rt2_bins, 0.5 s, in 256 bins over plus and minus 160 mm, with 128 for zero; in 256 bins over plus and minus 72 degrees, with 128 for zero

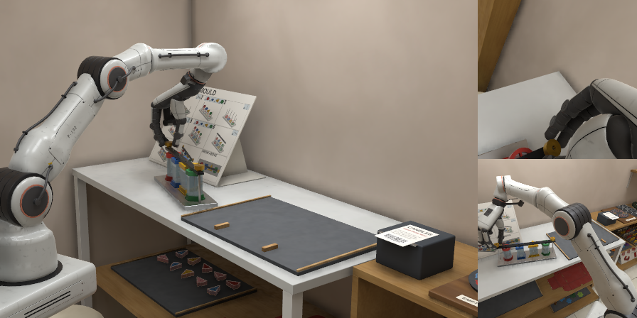R 705 62 928, 0 0 -100, -5 100 0, 21, tips 21 45 177, 34 87 178, 9 87 179, -14 57 94, -30 55 84. Base. Camera -880 -1125 1350, 84 49 -24, 51 -86 0

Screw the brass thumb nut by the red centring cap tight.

0 127 128 128 128 128 64 247 129 134 126 127 125 127 128 125 126 128 128 122 129 129 123 128 128 128
